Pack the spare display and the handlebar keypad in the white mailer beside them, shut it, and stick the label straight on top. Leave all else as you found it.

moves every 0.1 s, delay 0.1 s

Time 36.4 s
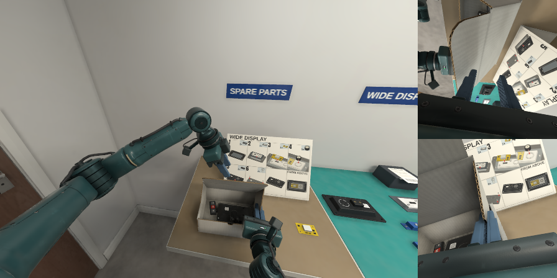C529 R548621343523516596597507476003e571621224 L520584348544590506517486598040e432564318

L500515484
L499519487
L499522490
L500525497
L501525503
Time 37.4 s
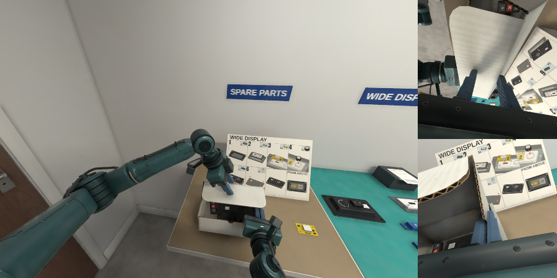C529 R549622345523515596597506476003e572621227 L521597345546589505519485597038e430572316

hold
hold
hold
hold
L501523504
L501518501
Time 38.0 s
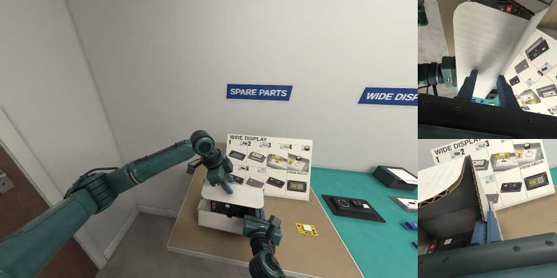C529 R549624345525516596597504474002e571621226 L521599346546589507518483597037e430572316

L501512499
L501507497
R497494498 L501502496
L501498495
L500495496
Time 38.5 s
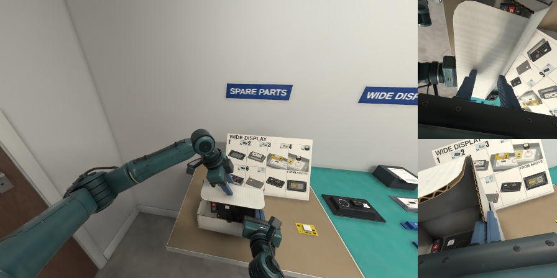C529 R548622343524517596597505475002e571621225 L521598343544590505518486597040e429571315

L500492495
L500493495
L499495496
L499497498
hold
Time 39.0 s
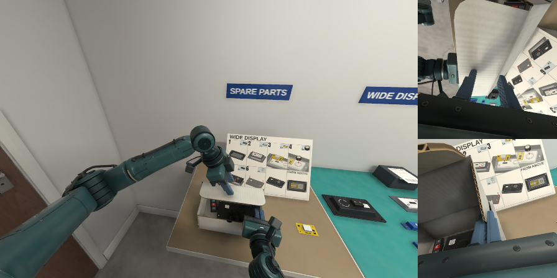C529 R548622343524516596597505475002e571621224 L520594341544590505518486597040e429570315

hold
hold
L501506504502500500500e499499500
L502512508503500500500
L503515510504500500500
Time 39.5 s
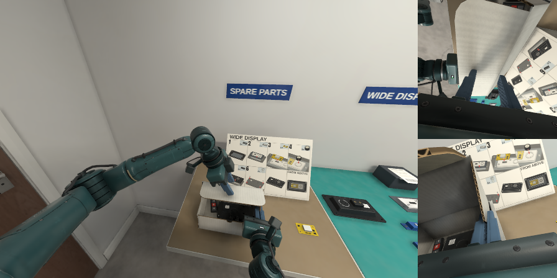C529 R548622343524517596597505475002e571621225 L521596343544589507518484597041e429570315

L503516509505500499500
L503517509
L501519509502499500500
L501521509
L501521507
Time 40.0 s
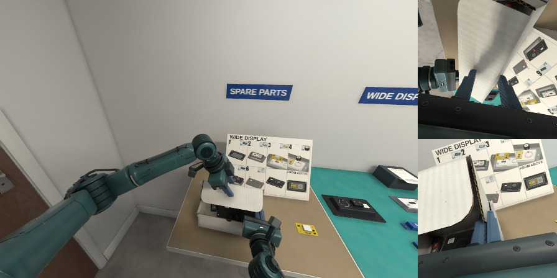C529 R548623343525517595597505474002e571621225 L522602347545588511517479596042e429573315

L500517504
hold
hold
hold
L500509499499500501500
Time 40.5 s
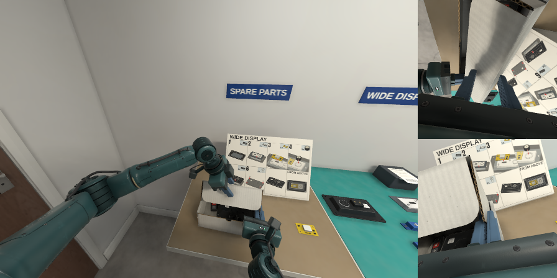C529 R548623343525516596597504474002e570621225 L522604348545588512517478596042e430574314

R499498500501500501528
R500500500 L500507499
R499502498 L500504499
R496503488499499500500 L500500501
R494500476
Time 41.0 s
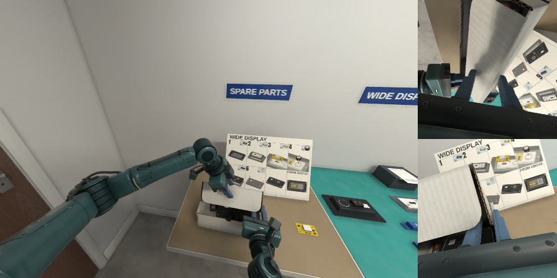C529 R547622341524515596597505475030e570621223 L522605348545589511518479596042e430574314

R493497464498500500500 L500502501501501500500
R494495460497500501500e509496471 L500504502502501500500
R508493471490501502500e519495485 L500509500506501499500
R526492488482501503500e523496503 L499515497510501498500
R536494504476500505500e525497524 L499519494514501497500
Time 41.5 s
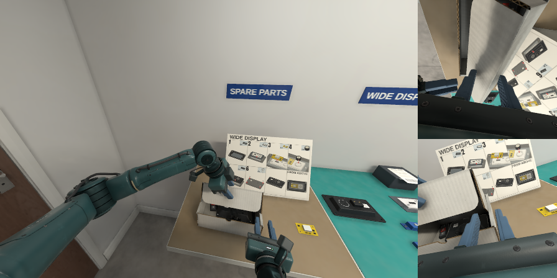C529 R550618326524530592596504473030e577619214 L522608347547587518519471594041e427576313

R539495514473500506500e524496541 L498519492516501497500
R538494517474500505500e521493547 L498520492517500497500
R535494516478500505500e517491544 L498520493518500496500
R528495512484500504500 L499520493517500496500
R520496509490500502500 L499518494515500497500
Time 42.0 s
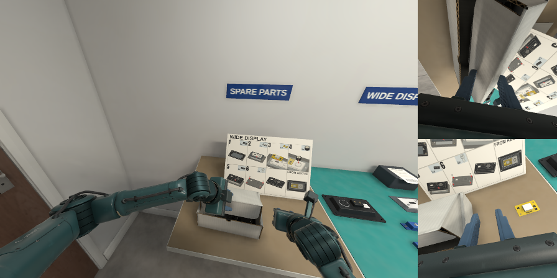C529 R569615333519567572596501473030e587616234 L521618343552574543516442580041e419585305

R510498505 L500515496512500498500
L500511498509501498500
L500506499
hold
hold
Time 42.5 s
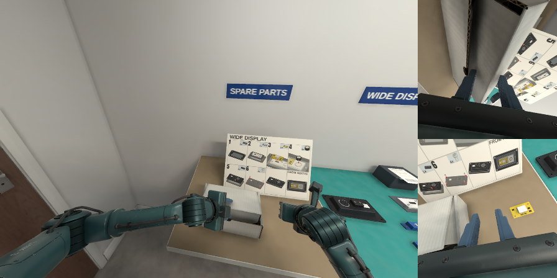C529 R572615334519569569596501473030e588615237 L521622342554566552515432571042e417590301

R500500500
L500500499500500500534
L500493495498500501500
L499488490494500502500
L499498489492500502500
L499513489492501501500
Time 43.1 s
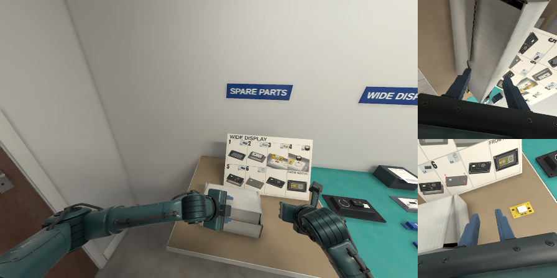C529 R572615334519569570596501473030e588615237 L521619339553570548516436575064e417588302

L499522490495501501500
L499523493498500501500
L499524494
L499523496499500500500
L500519498
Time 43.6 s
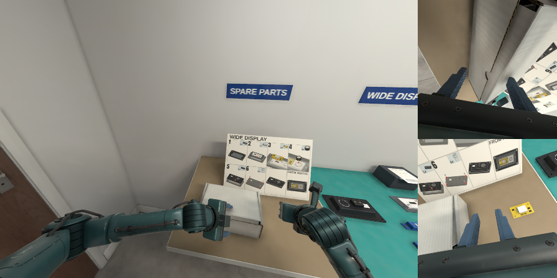C529 R572615334519569569596501473030e588615237 L520632335552573544517441579076e417592298

L500514499
L500508499
L499502499
L497490497
L493476495
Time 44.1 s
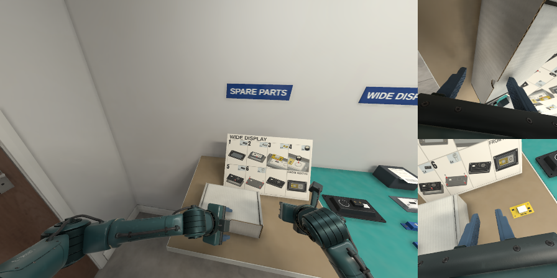C529 R572615334519569569596501473030e588615237 L519633334552573543517441579076e417593298

L490460494e488481509
L485454495
L475460503
L465471512
L458482520
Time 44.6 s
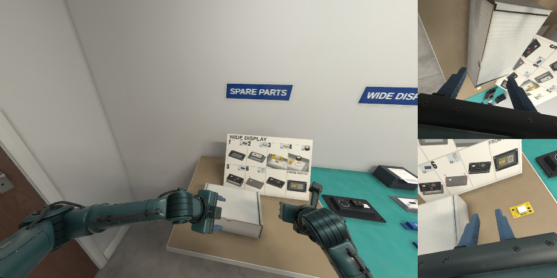C529 R572615334519569570596501473030e588615237 L510615333552574543517441579076e409584300

L455489525
L454493526
L454494526
L456495525
L459495524
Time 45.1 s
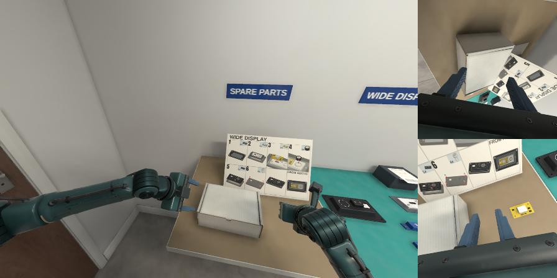C529 R572615334519569570596501473030e588615237 L484609348552574543517441579076e388569290

L467495519
L476496514
L487499507
L496500502
hold
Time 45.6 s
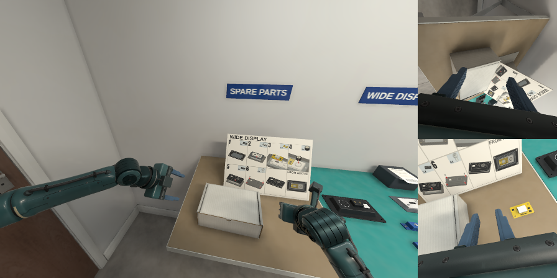C529 R572615334519569569596501473030e588615237 L473607354552573543517441579076e383564286

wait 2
B502497498
B503493495
B505490492
B506487489
B508484487
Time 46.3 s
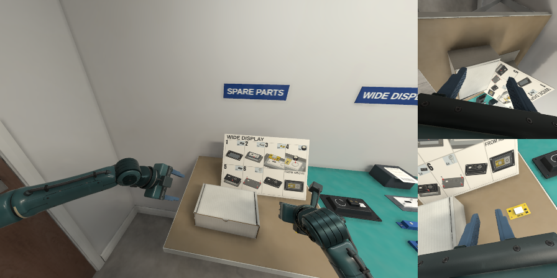C529 R572615334519569570596501473030e589615237 L473607354552573543517441579076e384564287

B510481485
B511478483
B512475481
B513472479
B514470476
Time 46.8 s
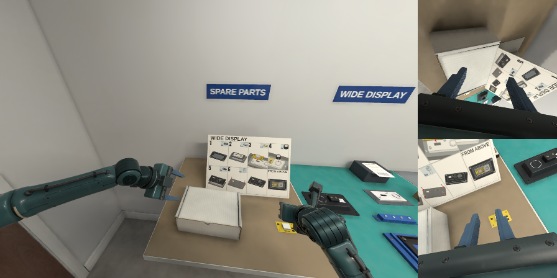C529 R572615334519569570596501473030e590615236 L473607354552573543517441579076e386564288

B516468474
B517466473
B517464473
B517463472
B518462470
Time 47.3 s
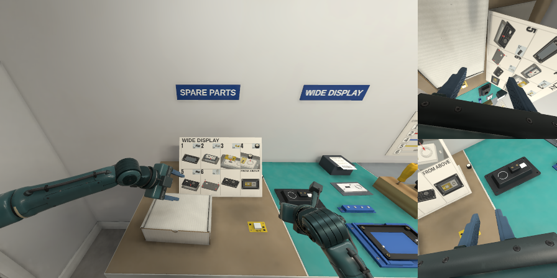C529 R572615334519569569596501473030e591615236 L473607354552574543517441579076e386564288

B518461469
B519460469
B519460469
B519461469
B519461469
